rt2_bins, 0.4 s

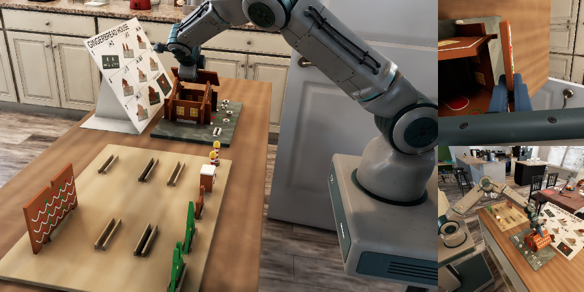R 600 -385 145, -1 -77 -64, -1 -64 77, 7. Base. Camera 363 773 513, 11 -88 -47, -99 -15 6

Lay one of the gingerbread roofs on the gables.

0 128 134 121 128 128 128 254 128 128 128
